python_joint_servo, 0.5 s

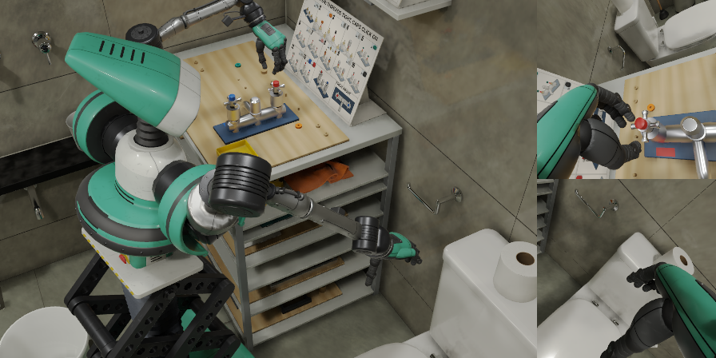R joints 24 147 -51 128 -2 12 124, 361 -468 933, 0 0 -100, 100 0 0, 96, tips 15 -12 123, 21 106 124, 4 106 125, -13 107 122, -28 104 102. L joints 115 44 -98 56 131 -82 -65, 618 261 1025, 0 1 -100, -23 97 1, 27, tips 15 -26 124, 24 -68 125, 6 -67 125, -10 -40 66, -21 -39 60. Torso joints 201. Base. Camera -407 -1041 2045, 45 59 -67, 77 -63 -4
right.servo_j([0.414, 2.564, -0.888, 2.230, -0.035, 0.217, 2.163])
right.gripper.move(0.096)
right.move_thumb(0.015, -0.012, 0.123)
right.move_index(0.021, 0.106, 0.124)
right.move_middle(0.004, 0.106, 0.125)
right.move_ring(-0.013, 0.107, 0.122)
right.move_little(-0.028, 0.104, 0.102)
left.servo_j([2.012, 0.764, -1.715, 0.971, 2.284, -1.430, -1.133])
left.gripper.move(0.027)
left.move_thumb(0.015, -0.026, 0.124)
left.move_index(0.024, -0.068, 0.125)
left.move_middle(0.006, -0.067, 0.125)
left.move_ring(-0.010, -0.040, 0.066)
left.move_little(-0.021, -0.039, 0.060)
torso.move(0.201)
base.move(0.000, 0.000, 0.000)

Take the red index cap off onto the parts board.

left.servo_j([1.987, 0.758, -1.708, 1.013, 2.273, -1.387, -1.110])
left.move_middle(0.006, -0.068, 0.125)
